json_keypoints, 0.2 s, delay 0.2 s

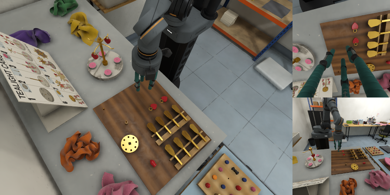R 449 242 123, -1 -1 -100, -50 86 0, 46. Base. Camera 710 487 700, -35 -29 -89, -75 66 8
{"arm": {"points": [449.4, 242.5, 243.0, 465.2, 213.3, 123.1, 432.1, 270.2, 122.9]}, "base": [0.0, 0.0, 0.000]}

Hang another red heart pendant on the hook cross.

{"arm": {"points": [444.7, 299.3, 202.1, 475.8, 289.9, 81.9, 412.9, 309.5, 82.2]}, "base": [0.0, 0.1, 0.000]}
